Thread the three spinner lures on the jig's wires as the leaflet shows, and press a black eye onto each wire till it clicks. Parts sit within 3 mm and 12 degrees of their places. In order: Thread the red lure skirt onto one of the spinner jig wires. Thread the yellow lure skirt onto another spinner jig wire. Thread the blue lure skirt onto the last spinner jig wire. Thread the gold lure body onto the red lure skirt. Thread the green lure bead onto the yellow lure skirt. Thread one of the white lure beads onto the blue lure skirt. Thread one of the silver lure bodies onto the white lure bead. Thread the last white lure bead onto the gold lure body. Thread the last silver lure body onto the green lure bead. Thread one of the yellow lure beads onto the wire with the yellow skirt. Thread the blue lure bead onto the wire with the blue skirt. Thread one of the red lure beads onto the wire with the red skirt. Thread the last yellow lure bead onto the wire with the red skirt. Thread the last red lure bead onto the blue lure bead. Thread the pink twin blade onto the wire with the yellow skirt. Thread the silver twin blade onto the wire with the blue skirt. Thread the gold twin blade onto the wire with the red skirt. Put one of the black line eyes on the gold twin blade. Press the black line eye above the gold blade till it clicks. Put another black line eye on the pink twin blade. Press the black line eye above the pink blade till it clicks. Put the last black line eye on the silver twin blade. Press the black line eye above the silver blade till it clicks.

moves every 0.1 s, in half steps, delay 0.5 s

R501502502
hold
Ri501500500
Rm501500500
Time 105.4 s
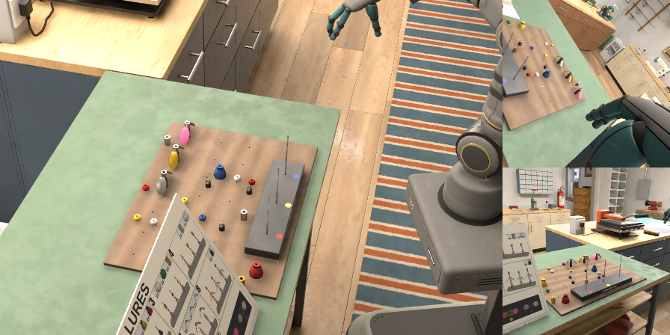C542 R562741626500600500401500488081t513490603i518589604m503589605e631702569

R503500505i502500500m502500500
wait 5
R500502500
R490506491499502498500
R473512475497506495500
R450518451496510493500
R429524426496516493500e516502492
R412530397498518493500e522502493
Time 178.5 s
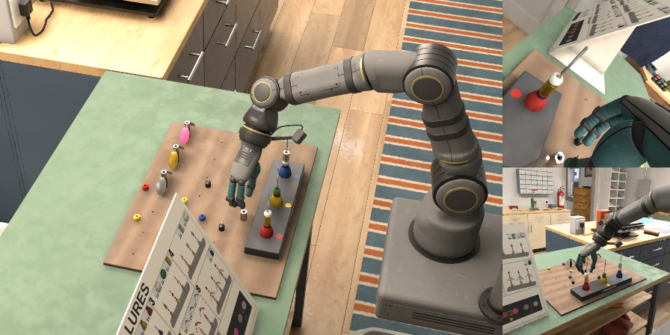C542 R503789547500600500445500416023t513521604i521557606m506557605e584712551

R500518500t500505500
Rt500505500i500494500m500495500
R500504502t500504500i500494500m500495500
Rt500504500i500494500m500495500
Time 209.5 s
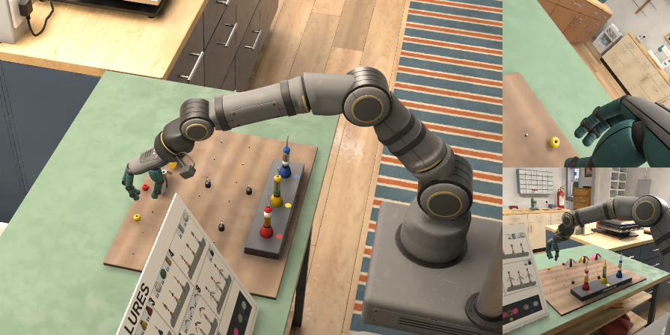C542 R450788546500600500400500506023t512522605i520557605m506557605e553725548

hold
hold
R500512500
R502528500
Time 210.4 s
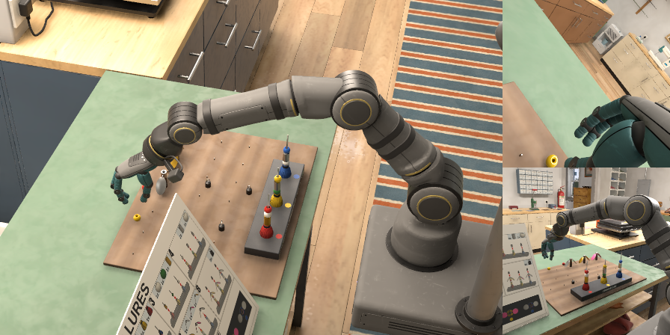C542 R449788546500600500400500506023t512522605i520557605m506557605e552725548

R500520500t500506500i500494500m500495500
Rt500506500i500494500m500495500
Rt500505500i500494500m500495500
Rt500505500i500494500m500495500
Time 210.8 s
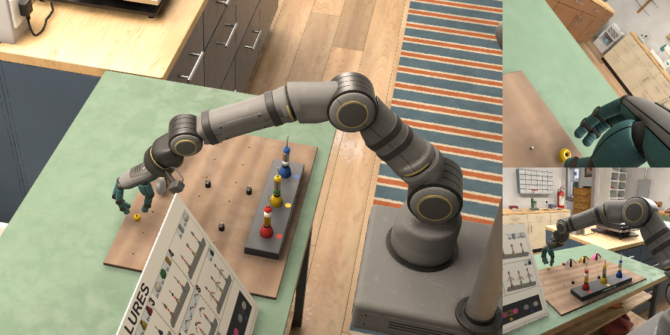C542 R449797546500600500400500506023t512522605i520557605m506557605e550727548

Rt500502500i500497500m500499500
Rt501506498i499498499m500498499
Rt501510496i498497498m499497498
R501492502
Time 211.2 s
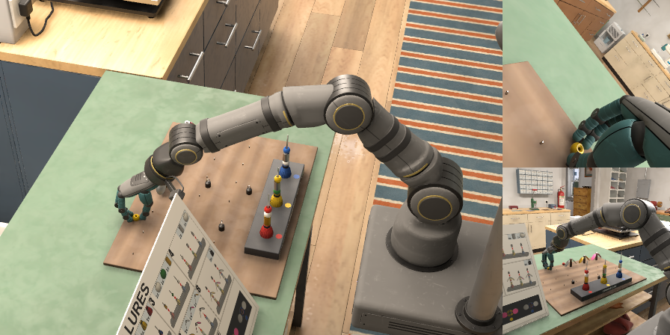C542 R449800545500600500400500506010t512528605i520550606m506552606e549728548

R501474502500502500500t501510497i499494498m500494498
R523452497500508500500t501509498
R556436489500516500500
R591428481500524500500
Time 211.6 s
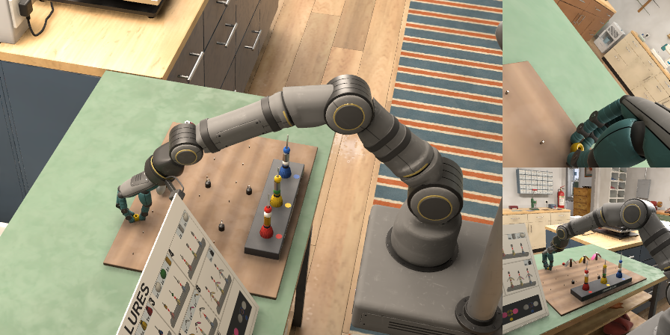C542 R449800545500600500400500506008t512529605i521548606m506550606e549728548

R615428476500528500500
R627432475500530500500
R632434474500530500500
R634436474500530498500
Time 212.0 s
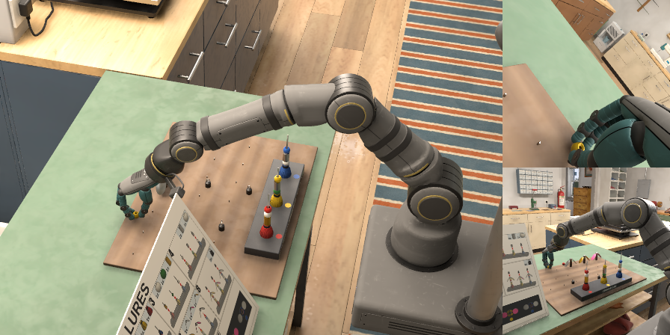C542 R450796545500600500400500508006t512530605i520548606m506550606e553724546

R634436474499532498500
R634436474499526498500
R634436474500518498500
R634436474
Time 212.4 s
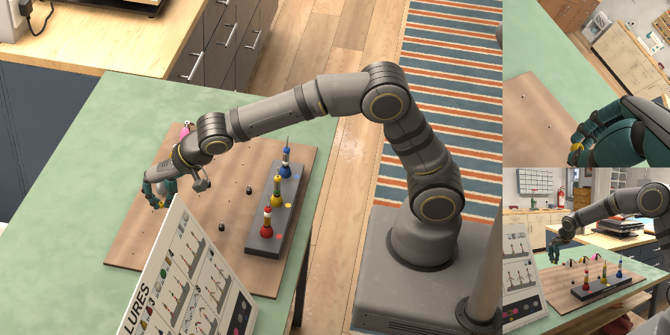C542 R468785542499600500403499522006t512530605i521548605m506550606e571712540

R634436474
R619442477
R595454482
R565470487
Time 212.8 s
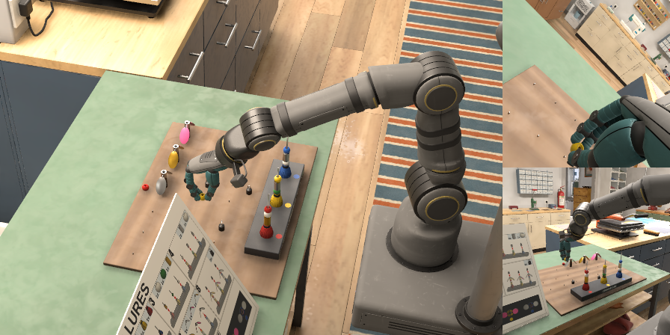C542 R489775537499600500407499537006t512530605i521548605m506550606e592708540

hold
hold
hold
hold
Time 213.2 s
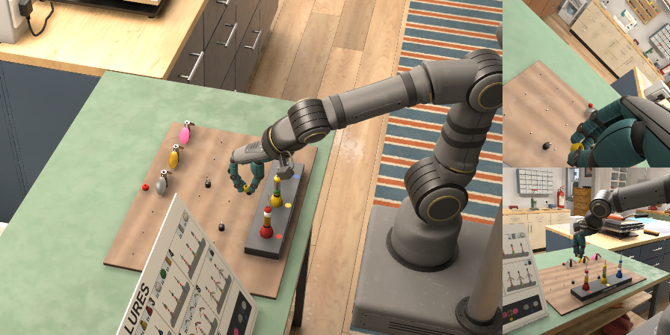C542 R509765534499600500408499540006t512530605i521547605m506550606e612709543

R500498502
R500500502
R500510500
R500520500
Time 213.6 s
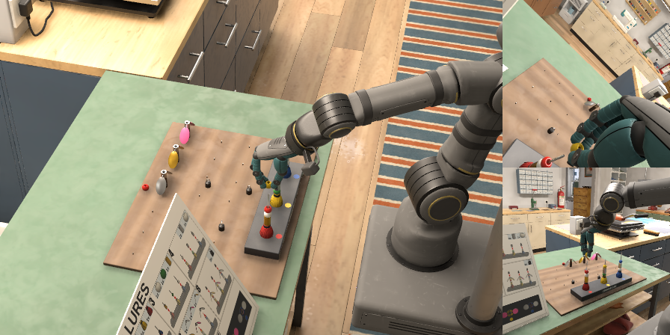C542 R515763532500600500408500540006t512530605i521547605m506550606e616711543

R500526500
R500530502
R500534502t502510497i499496499m499495498
R498538501
R498542501
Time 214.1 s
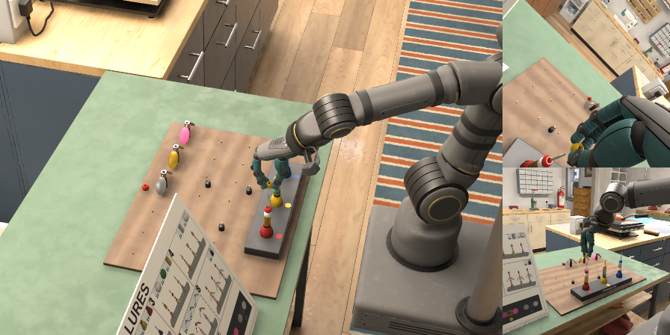C542 R515764532500600500408500540006t512530605i521547605m506550606e616711543

R500542502t502507498i499497499m500496498
R500534500t500502499i500499499m500499499
R500524502t500499500i500501500m500501500
Rt499499500i500501500m500502500
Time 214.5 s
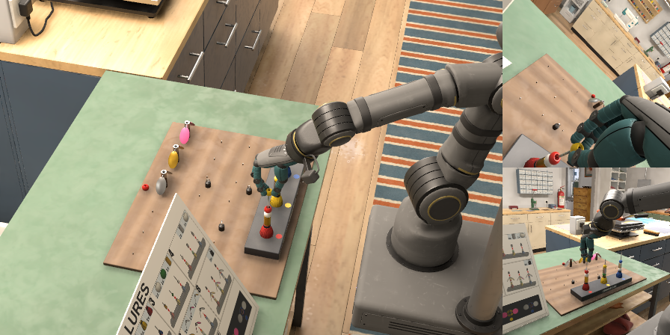C542 R515769532500600500408500540006t512530605i521548606m505549606e616710543

Rt500498500i500502500m500502500
Rt500498500i500503500m500503500
Rt500494500i500506500m500506500
Rt500493500i499507500m500506500
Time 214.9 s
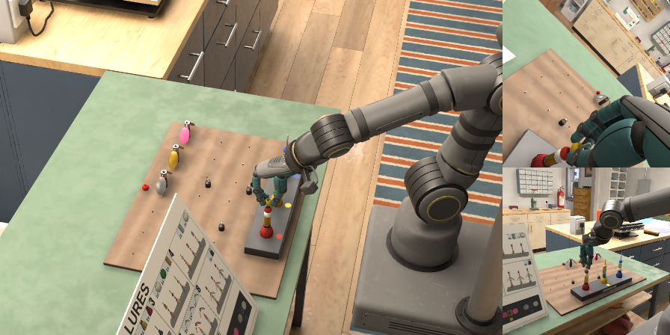C542 R515775532500600500408500540008t513529605i521549606m505550606e615710542

Rt500495500m500504500
hold
hold
R500482500498502500500
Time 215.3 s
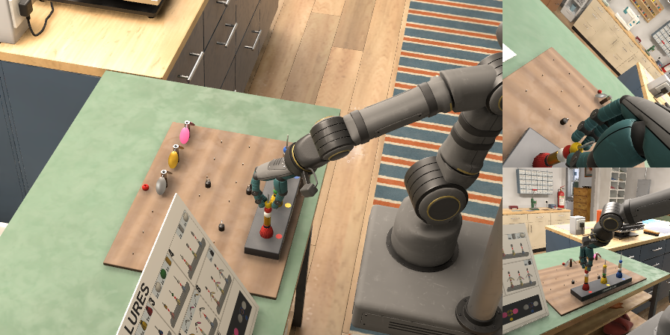C542 R515775532500600500408500540014t512526605i521552606m505554606e614710542

R495460503500504500500
R481428512500514500500
R459410523500522500500
R429418541500530500500
R400444556500532500500
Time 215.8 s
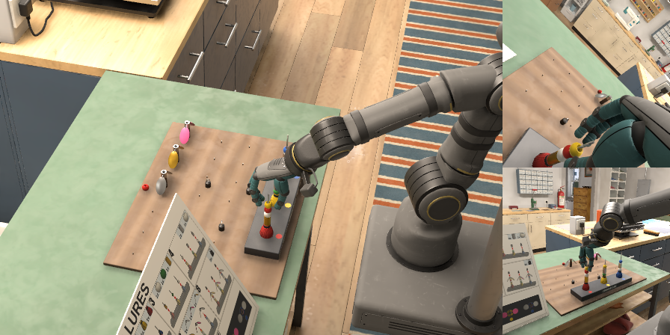C542 R515775532500600500408500540023t512521605i520557606m505557606e615710542

R381480568500534500500
R373510575500534500500
R375538575500534500500
R380558572501534502500
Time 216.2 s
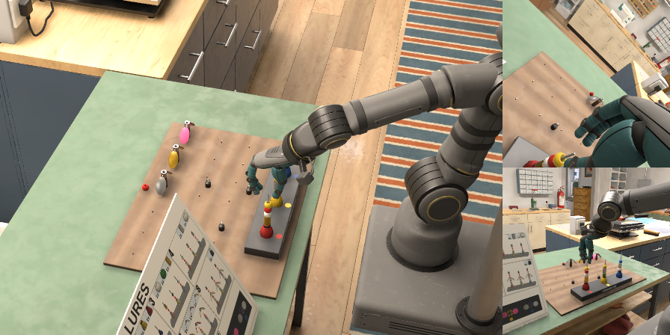C542 R512765534500600500411500546023t512521605i520557606m505557606e611709541

R383572569501532502500
R385578567501532502500
R386580565501534502500
R388582564501534502500
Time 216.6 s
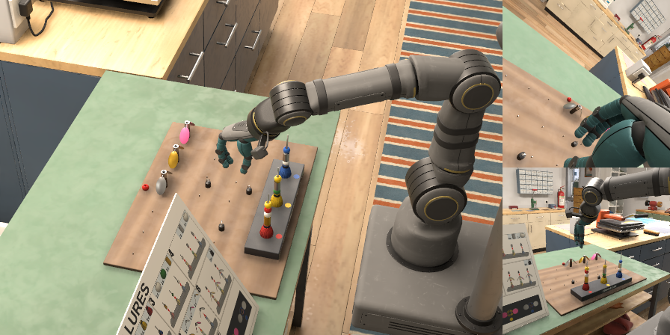C542 R494761544501600500421501562023t512521605i520557606m505557606e591708540

R388582564501534502500
R392580563501532502500
R411568553501526502500
R433552539500520502500
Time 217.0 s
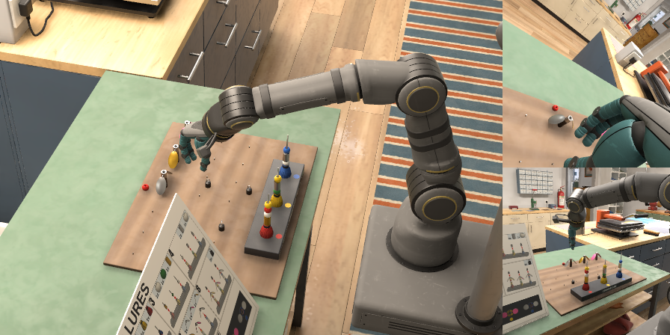C542 R475771554501600500434501575023t512521605i520557606m505557606e569713541

R459532523
hold
hold
hold
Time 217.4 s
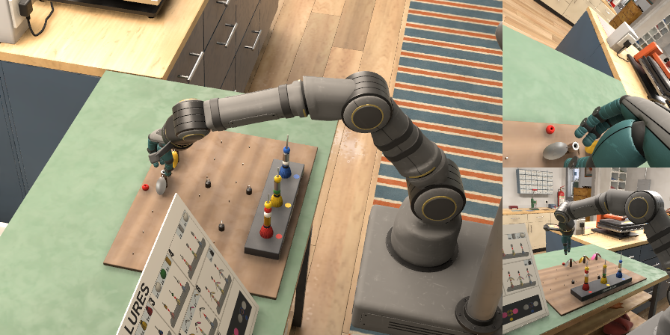C542 R458784564501600500449501586023t512521605i520557606m505557606e549727542

hold
hold
R500510502
R500522502
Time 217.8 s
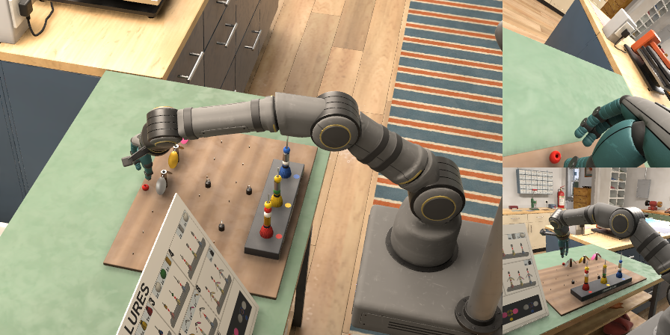C542 R451789568501600499455501589023t512521605i520557606m505557606e543734543

R501540502
R502548500
R502548500
R500542500t500506500i500496500m500496500
R500530502t500508500i500494500m500494500
